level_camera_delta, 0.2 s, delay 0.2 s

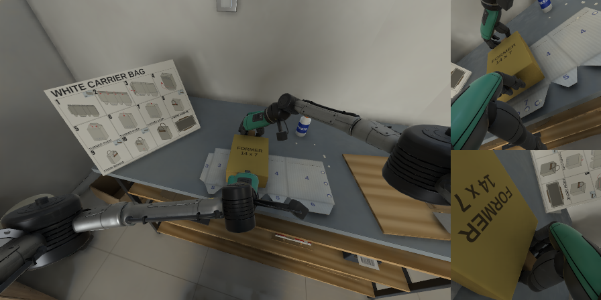R 105 456 537, 5 94 33, -99 0 16, 24, tips 13 26 124, 20 65 125, 4 65 126, -13 65 122, -28 62 109. L 68 447 246, 8 99 6, -16 8 -98, 96, tips 15 12 123, 21 -106 124, 5 -112 124, -12 -106 122, -28 -104 102. Base. Head 0 34. Camera 492, 0 70 71, 100 0 0

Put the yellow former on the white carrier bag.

R498500497499500500508t501495500i500506500m500505500r500505500l500506500 L495481479500500500500t500500500i500500500m499495498r500499500l500500500 B500500500
